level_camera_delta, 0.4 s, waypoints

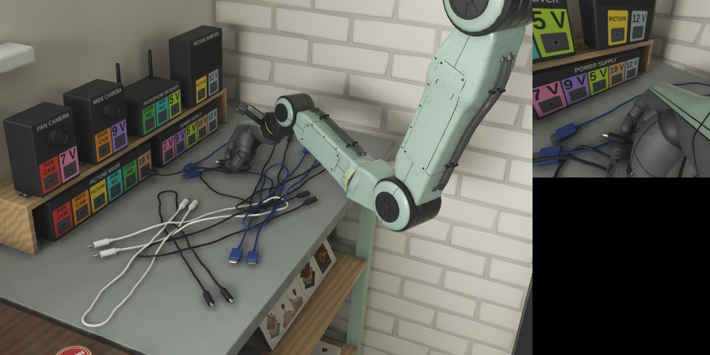R -77 703 1423, -53 85 -6, -11 0 99, 11, tips 22 35 129, 23 78 131, 8 53 90, -14 48 79. Base. Camera 707, 1 46 89, 100 -2 0

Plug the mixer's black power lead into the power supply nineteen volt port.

R500504500500500500501t500500500i500500500m500500500r500500499
